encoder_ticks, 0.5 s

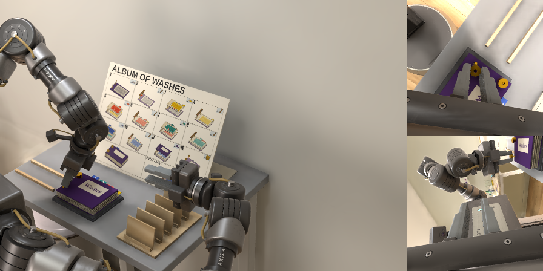R joints 61 60 -46 108 -36 61 -17, 443 -202 212, -28 96 0, 0 0 -100, 20. L joints 126 -4 -119 110 -69 45 134, 388 101 65, -24 37 -90, 84 55 0, 17. Torso joints 530. Camera -325 -1206 1136, 57 61 -54, 72 -69 -2
2740,2729,1524,3277,1639,2740,1858,20,3487,2005,690,3294,1267,2556,3577,17,530

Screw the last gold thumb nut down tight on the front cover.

2739,2729,1524,3277,1639,2740,1858,20,3483,2017,694,3315,1270,2545,3590,13,529
